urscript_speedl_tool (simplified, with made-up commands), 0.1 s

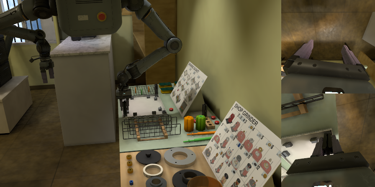R -132 674 1605, -1 100 0, -100 -1 -9, 27. L -629 491 1721, 0 100 0, 10 0 100, 94. Base. Camera 742, -2 34 94, 100 4 0

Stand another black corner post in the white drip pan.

right: speedl(in_tool([-0.007, -0.007, 0.032, 0.00, 0.00, 0.00]), a=5)
right: rq_move(255)
left: speedl(in_tool([0.000, 0.000, 0.000, 0.00, 0.00, 0.00]), a=5)
left: rq_move(0)
set_base([0.000, 0.000, 0.00])
